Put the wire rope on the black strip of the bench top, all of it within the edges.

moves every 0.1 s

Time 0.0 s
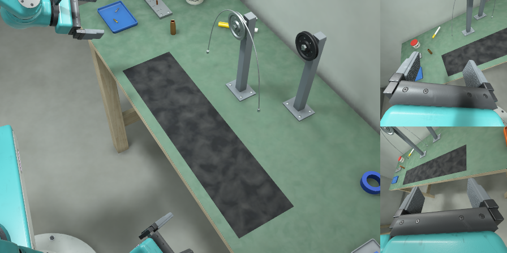C553 R502723342555540573562540432094 L444703488586538534515544411094

R500500500500500500495 L500500500500500500495
R501500502499500500500 L501500500
R501500504498501500494 L502500501500500501493
R502500508496501499500 L505501501500499501500
R504499513493502498495 L508502501499498502495
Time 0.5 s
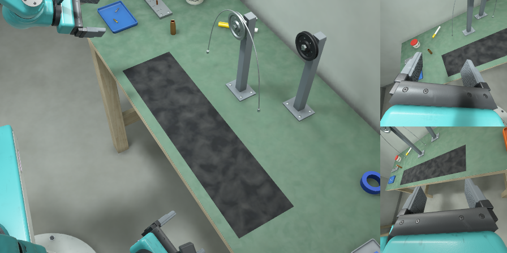C553 R503723345556543571561536430080 L446703488585539534516544411080

R507499520491502498500 L512503502499498503500
R508498525490501497495 L514503503499497504495
R510498531490501497500 L518504503498497504500
R511497536490500497495 L521504504498497504495
R513497542490499496500 L525505505498497504500
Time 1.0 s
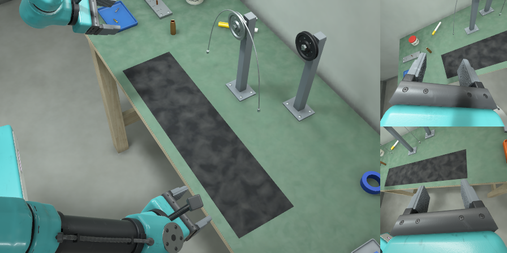C553 R508722360559552562561520424069 L454705489581546537517542411069

R515496547490498496495 L528506504497497504495
R515496549490498496500 L529506504497497504500
R516496550490498496495 L529506505497497504495
R517497551489498497500 L530507506497498504500
R516497549490499497495 L529507505497498503495
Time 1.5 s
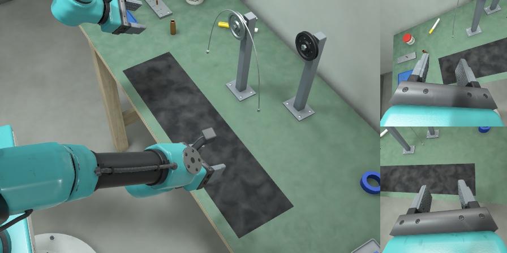C553 R517720390561560552565499424055 L471709492574555539519539410055

R516497547490501497500 L529507505496498503500
R518498547490501497495 L529507505496498503495
R518498546490501498500 L528508505496498502500
R518499544490502499495 L529509505496498501495
R517500543492502499500 L528509506496499501500
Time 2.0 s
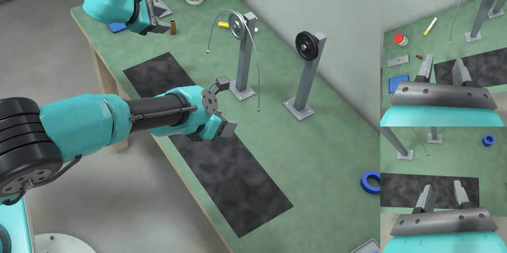C553 R527720416565566538563482424044 L488713495570561538522532408044

R517501542494501499500 L527509505496499502500
R518502542 L528510506496499502500
R517503539500499499500 L527510506496499501500
R516503537501498498500 L525510506496499501500
R514503531 L521510504496500501500
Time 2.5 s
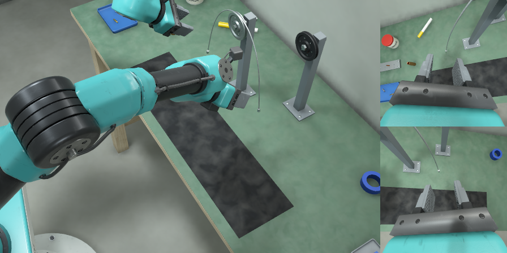C553 R536721437566567536563478426044 L502719498567566534522526406044

R513504527501499500500 L519510504495500501500
R511504521502498500500 L516508504495500500500
R510503516 L513506503497500500500
R508503513 L510505502497500500500
R505502509 L507504502
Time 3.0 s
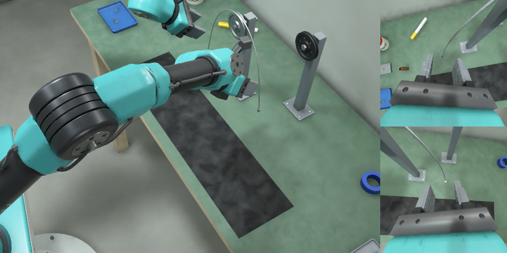C553 R541723447565566538564479426044 L510723500566569529523519404044

R503502505 L504503502499500500500
R502500503
hold
R500500500 L500500500
hold
hold
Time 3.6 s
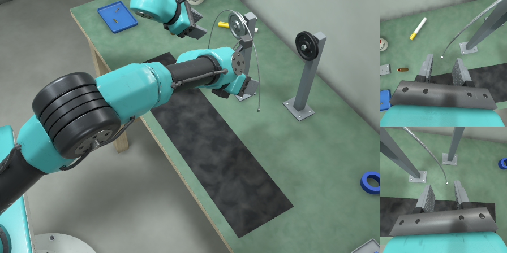C553 R542724448565566538564479426044 L510723500566569529523519404044

R504502501 L503503501
R509506503 L508508502
R515513506 L513515505
R519516508 L517519507500501500500
R519517509 L518519508
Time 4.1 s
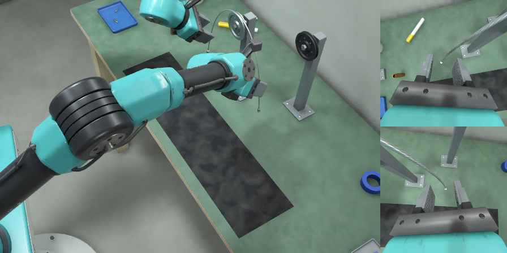C553 R549729451565566538564479426044 L517730502566569528522519404044

R514513507 L514514507
R508508504 L508509504
hold
hold
R500500500500500501460 L500500499500500500460
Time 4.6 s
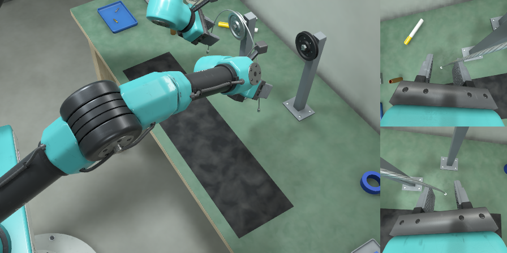C553 R552732453565566538564479426043 L520733504566569528522519404044

R500500500500500501460 L500500500500500500460
R500500500500500500462 L500500500501500500460
hold
hold
hold
